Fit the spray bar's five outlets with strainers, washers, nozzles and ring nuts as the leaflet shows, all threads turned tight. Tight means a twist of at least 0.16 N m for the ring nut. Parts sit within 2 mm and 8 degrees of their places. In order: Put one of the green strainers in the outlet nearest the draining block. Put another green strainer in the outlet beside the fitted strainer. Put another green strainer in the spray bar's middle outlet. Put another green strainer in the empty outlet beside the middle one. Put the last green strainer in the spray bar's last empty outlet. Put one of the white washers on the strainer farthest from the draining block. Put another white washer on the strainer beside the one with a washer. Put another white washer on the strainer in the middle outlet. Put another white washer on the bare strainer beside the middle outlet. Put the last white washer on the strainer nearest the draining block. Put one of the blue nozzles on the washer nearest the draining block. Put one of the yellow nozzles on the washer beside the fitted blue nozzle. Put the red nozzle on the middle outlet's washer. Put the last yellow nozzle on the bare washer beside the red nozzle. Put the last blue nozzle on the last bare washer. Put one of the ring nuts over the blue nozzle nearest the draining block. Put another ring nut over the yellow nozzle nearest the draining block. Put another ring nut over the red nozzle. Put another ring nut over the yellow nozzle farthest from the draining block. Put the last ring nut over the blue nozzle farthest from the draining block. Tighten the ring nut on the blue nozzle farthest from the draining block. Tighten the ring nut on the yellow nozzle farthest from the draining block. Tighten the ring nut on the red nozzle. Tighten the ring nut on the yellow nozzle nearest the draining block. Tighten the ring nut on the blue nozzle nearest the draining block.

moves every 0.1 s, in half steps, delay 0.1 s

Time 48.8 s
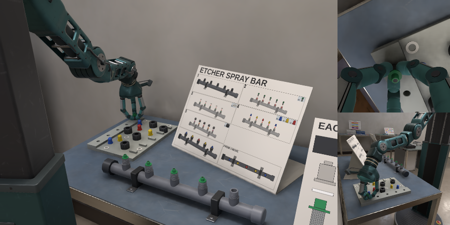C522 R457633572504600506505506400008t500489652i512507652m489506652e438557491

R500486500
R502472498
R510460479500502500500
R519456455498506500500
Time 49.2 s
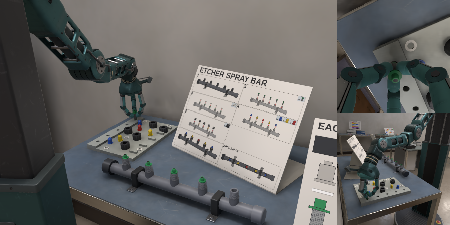C522 R458629572504600506505506400008t500489652i512507652m489506652e438558489

R531458426498512500500
R542462403498516500500i494497496m507496496
R549468387498518500500t500505497i493496496m508496496
R553472380498522500500t500506497
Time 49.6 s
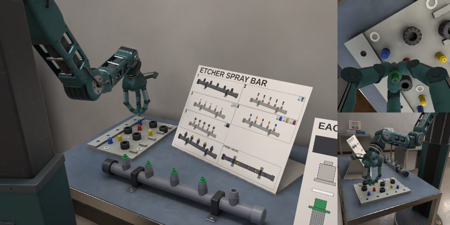C522 R465620555504600506496506400007t500489652i511507652m490506652e438569475

R556476375498526500500m508495496
R556478373498528500500t500505498
R556482375498530500500
R558486374496532501500
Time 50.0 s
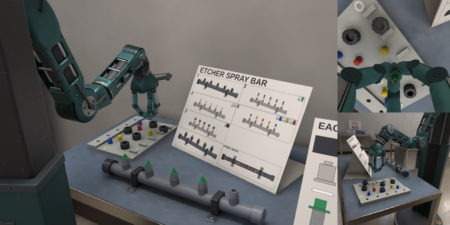C522 R476615531505600505480506402007t500489652i511506652m490506652e436577457

R560488374496534501500
R560488374498536500500
R560490374498538500500
R562492375498540500500
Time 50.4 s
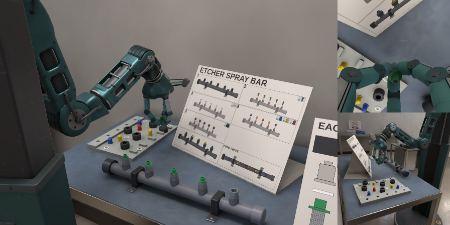C522 R490612501505600504453506412007t500489652i511506652m490506652e433580444

R562492375498542500500
R562492375498544500500
R562494375496544501500
R562494375496544501500
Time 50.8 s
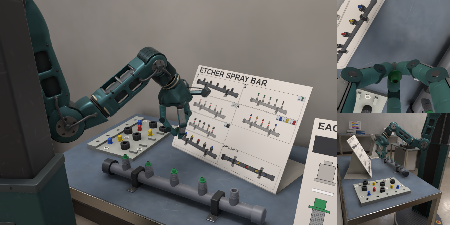C522 R503610475505600502428505431007t500489652i511506652m490506652e432580438

R564494375498544498500
R564494375498542498500
R562496375498540500500
R563496377498538500500
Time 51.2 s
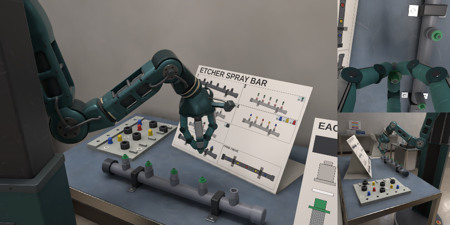C522 R517608448505600500410505456007t500489652i511507652m490506652e437580435

R559498387498534500500
R552498400498528498500
R541500419498522498500
R530502440498516500500
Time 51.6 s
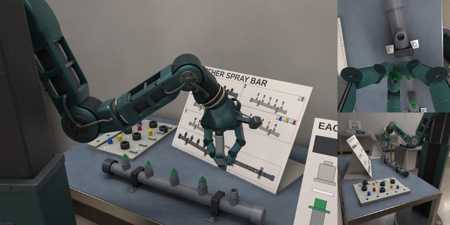C522 R529608426505600498403504478007t500489652i511507652m490506652e448577431

R518506463
R508510482500504498500t500503499i495499498m506497497
Ri495499498
Rt500503498i495499498
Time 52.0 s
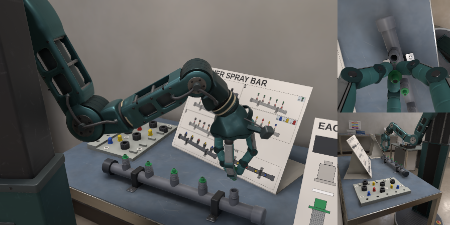C522 R532610419505600498401504484007t500489652i512507652m490506652e452576428

R500500500i495499498
Ri495499498
R500502500500500502500i495499498
R504514501503500512500i495499498
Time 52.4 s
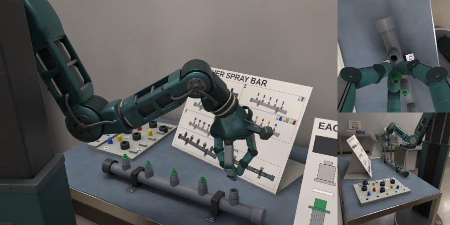C522 R532610418505600498401504484007t500489652i512507652m490506652e451576428

R507528503504500520500i495499498
R505532503503500514500i495499498
R500530502i495499498
R498524500t500503499i495499498
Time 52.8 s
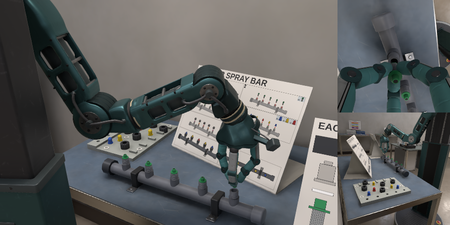C522 R533615419495600500401495484007t500489652i512507652m490506652e456574427

R498520500i495499498
R500514500i495499498
R500510500i495499498
Ri495499498
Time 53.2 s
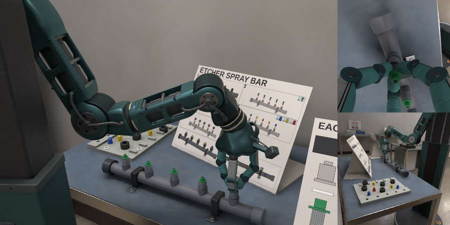C522 R533619419495600500401495484008t500489652i512507652m490506652e455574427

Ri495499498
Ri495499498
Ri495499498
R500500500i496499499m505498498
R500502500500502500500t500501499i499500499m502499499
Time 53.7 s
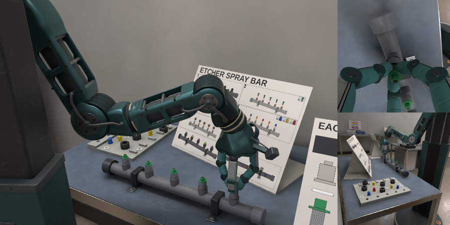C522 R533620419495600500401495484008t500489652i512507652m490506652e454574428

R500502500500504500500t500499500i501500500m499500500
R500504500500504500500t500498500m499501500
R500506500500504500500t500498500i502501500m498501500
R500506500500504500500t500497500i502501500m498501500
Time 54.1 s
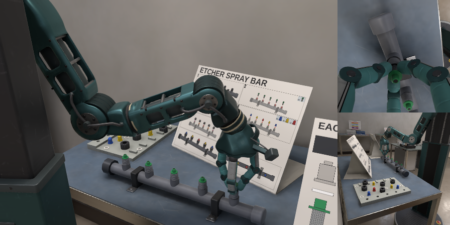C522 R533620419495600500401495486010t500488652i513507652m489507652e454575428

R500504500500504500500t500493500i506503500m494503500
R500498500500504502500t500492500m493504500
R500490500t500496500i503502500m494504500
R500480500500500500500i500500501m498501500
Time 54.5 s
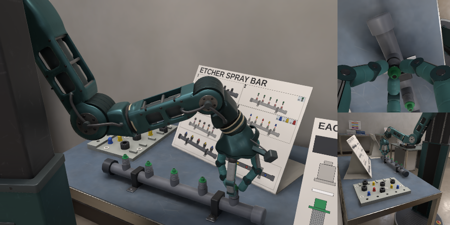C522 R533620419495600500401495489021t500481652i517510652m484509652e454575428

R498476500i499500500
R498484500
hold
hold
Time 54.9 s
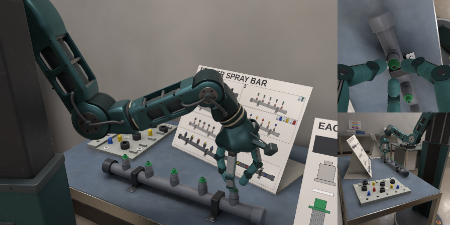C522 R533616419495600500401495489024t500480652i517510652m482510652e455574428

R496494509500498500500t500502500i498499500m501499500
R490486519500496500500t500504500i496498500m503498500
R478484538500492500500t500504500
R468488558500486500500t500504500i497498500m503498500
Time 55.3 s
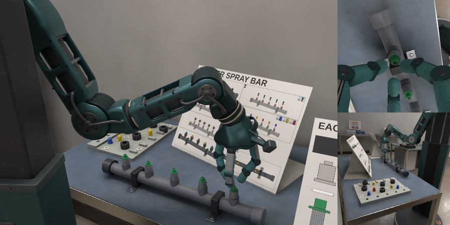C522 R532615421495600500401495488020t500482652i516509652m483510652e454575428

R456492579500480500500t500499500i499500500m500500501
R449494593500476500500t500503499i495497498m504498498
R441498605500470500500t500501500i499500500m501499500
R439500612502466500500t500501500i498499499m502499499
